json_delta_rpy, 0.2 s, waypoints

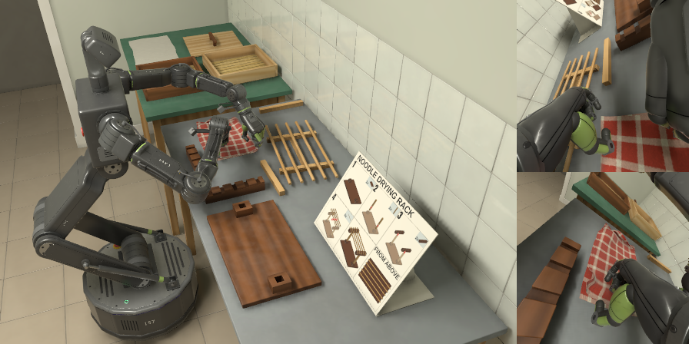R 414 -53 27, 0 3 -100, 19 98 3, 25, tips 16 19 106, 16 75 108, 7 44 74, -10 40 66, -21 39 60. L 565 -60 34, -1 3 -100, -42 91 3, 25, tips 16 -19 106, 16 -74 108, 6 -43 74, -10 -40 66, -21 -39 59. Base. Camera 61 -1750 1166, 24 77 -59, 95 -32 -3

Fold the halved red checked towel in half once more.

{"right": {"position": {"x": -0.1, "y": -1.6, "z": -4.0}, "thumb": {"thumb_x": 0.0, "thumb_y": -0.4, "thumb_z": 0.5}, "index": {"index_x": 0.0, "index_y": 0.1, "index_z": 0.0}, "middle": {"middle_x": 0.0, "middle_y": -0.1, "middle_z": -0.3}, "ring": {"ring_x": -0.1, "ring_y": 0.0, "ring_z": -0.9}, "little": {"little_x": 0.2, "little_y": 0.0, "little_z": 0.1}}, "left": {"position": {"x": 0.0, "y": 0.3, "z": -4.2}, "thumb": {"thumb_x": -0.1, "thumb_y": -0.1, "thumb_z": -0.1}, "index": {"index_x": 0.0, "index_y": -0.1, "index_z": 0.0}, "middle": {"middle_x": 0.0, "middle_y": 0.0, "middle_z": 0.1}, "ring": {"ring_x": 0.0, "ring_y": -0.1, "ring_z": -0.7}, "little": {"little_x": 0.3, "little_y": 0.0, "little_z": 0.0}}}
